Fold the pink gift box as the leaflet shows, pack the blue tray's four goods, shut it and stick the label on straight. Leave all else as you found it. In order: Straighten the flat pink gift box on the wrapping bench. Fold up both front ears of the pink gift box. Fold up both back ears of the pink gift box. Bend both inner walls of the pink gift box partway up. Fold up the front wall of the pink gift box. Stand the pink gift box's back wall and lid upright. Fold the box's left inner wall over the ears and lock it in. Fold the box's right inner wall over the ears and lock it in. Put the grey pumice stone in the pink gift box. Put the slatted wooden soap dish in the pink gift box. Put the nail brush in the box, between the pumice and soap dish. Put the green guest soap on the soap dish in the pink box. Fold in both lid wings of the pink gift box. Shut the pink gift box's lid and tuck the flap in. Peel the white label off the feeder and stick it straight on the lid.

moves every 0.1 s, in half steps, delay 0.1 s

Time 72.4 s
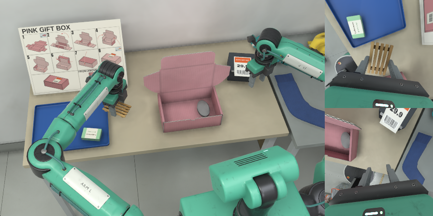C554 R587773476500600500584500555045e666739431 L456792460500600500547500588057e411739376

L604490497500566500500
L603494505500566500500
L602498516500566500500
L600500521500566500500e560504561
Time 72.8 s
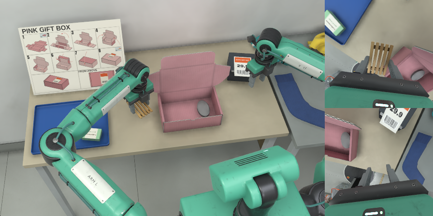C554 R587773476500600500584500555045e667738431 L478791460499600500583500556057e418738385

L603502526500562500500e569500562
L604506529501556498500e573504561
L607516534501534498500e583510564
L600522536500512500500e584512558
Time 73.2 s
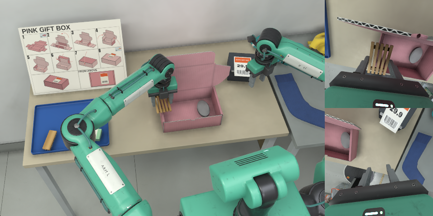C554 R587773476500600500584500555045e666738431 L500792466500600500599500516057e432738398

L564516524500502500500
L523506507
hold
hold
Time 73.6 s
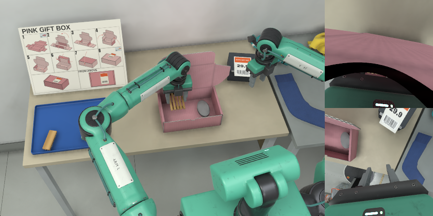C554 R587773477500600500584500555045e666738431 L511795471500600500599500513057e444740406

hold
hold
L497536495
L496574492
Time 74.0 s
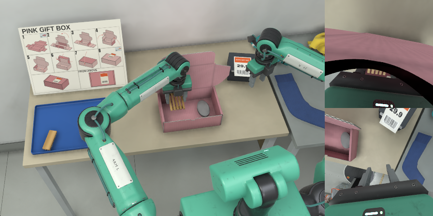C554 R587773476500600500584500555045e667738431 L511796471500600500599500514057e443740406

L496592492
L499582497e502542507
L501562498e505528506
L499538497
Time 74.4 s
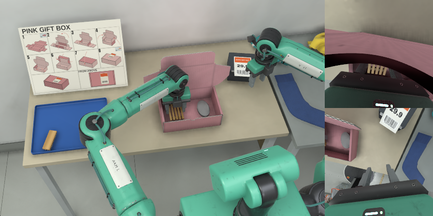C554 R587773477500600500584500555045e667738431 L511814470500600500599500514057e442748406

L499516497
L499504497
hold
hold
L499498497500498500508
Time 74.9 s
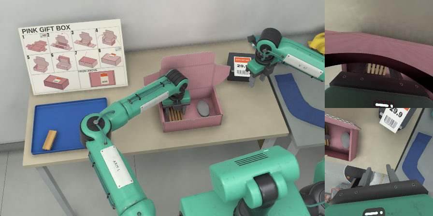C554 R587773476500600500584500555045e667738431 L511818470500600500599500514057e442751407

hold
hold
hold
L501468498
L501414498
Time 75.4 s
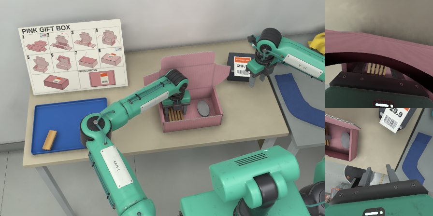C554 R587773476500600500584500555045e667738431 L511818470500600500599500515065e442751407

L485378493e492442487
L461378485e474442475
L428410475500502500500e451460462
L396452465e427482445
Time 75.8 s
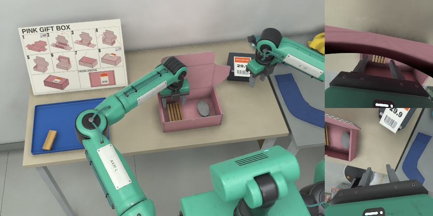C554 R587773476500600500584500555045e667738431 L508797469500600500599500515065e440740404

L375486458500504500500e412502432
L368500454500506500500e412512426
L370504455500510500497e419516424
L368506458500510500500e428514423
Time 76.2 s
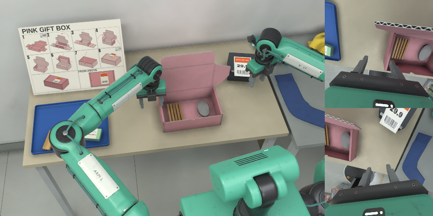C554 R587773476500600500584500555045e667738431 L483791461500600501599500511065e422739390

L369506463499510502500
L369508465497510501500
L369510465498510499497
L369510465500510500500e457516430
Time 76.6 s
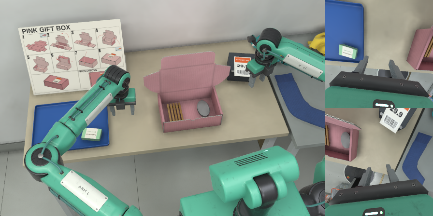C554 R587773476500600500584500555045e667738431 L456793453500600500600500504062e408742373

L366510466499510502500e464514434
L368508467499510502500e470512436
L370510467500510500497e476512444
L370508467500510500500
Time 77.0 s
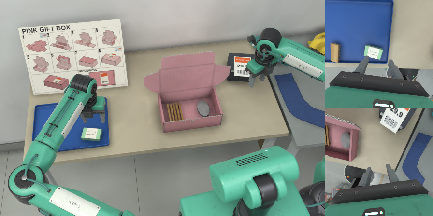C554 R587773476500600500584500555045e667738431 L428795447501600500600499496059e399746357

L370510467499510502500
L370510465501510503500
L380524468501508503500
L393550473499506502500e494518479
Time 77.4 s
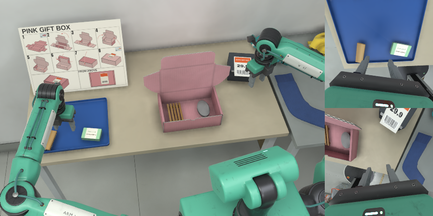C554 R587773476500600500584500555045e666738431 L400798440501600500599499489056e395749346

L426552481499504502500e497510495
L467528492
hold
L504496499
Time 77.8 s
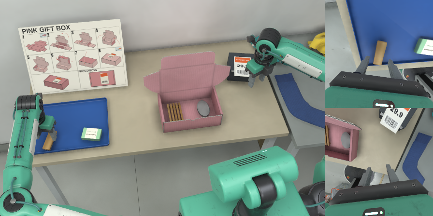C554 R586773476500600500584500555045e666739431 L383807436500600500599500486056e394751343

hold
hold
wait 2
L504496499
hold
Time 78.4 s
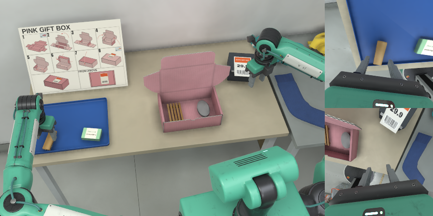C554 R586773476500600500584500555045e666739431 L383806436500600500599500486056e394751343

hold
hold
L503522503500504500500
L506546508500508500500
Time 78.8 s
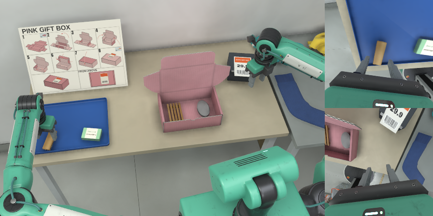C554 R587773476500600500584500555045e666739431 L384807437500600500599500485056e394751343

L505552506
L502540501
L501520498
L503506499
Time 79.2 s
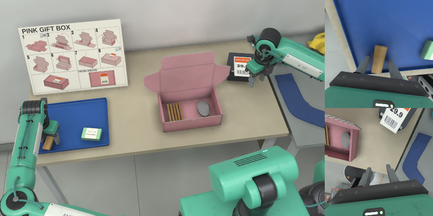C554 R586773476500600500584500555045e666739431 L384817438500600500598500482056e394754345

L503498499
L503496499500500500497
L501496498
L501496498500500500497
